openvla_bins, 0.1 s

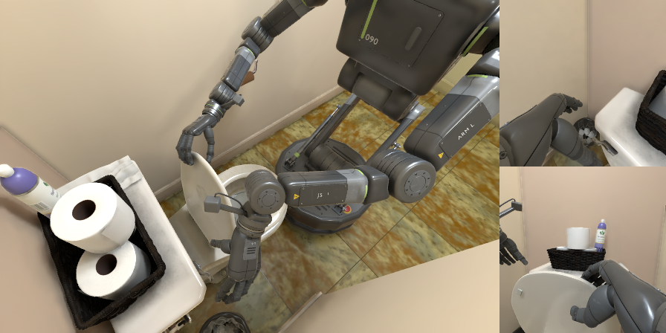R -149 -20 732, 2 99 12, -75 9 -66, 45, tips 15 17 124, 21 77 126, 4 77 125, -12 78 122, -28 80 109. L -72 230 556, -55 48 68, -20 -87 45, 96, tips 15 12 123, 21 -106 124, 4 -106 125, -13 -107 122, -28 -104 102. Camera 1350, 3 -53 -85

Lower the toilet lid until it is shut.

141 122 140 123 118 125 121 128 128 128 128 128 128 128 128 128 128 128 128 128 128 128 128 128 128 128 128 128 255 128 128 128 128 128 128 128 128 128 128 128 128 128 128 128
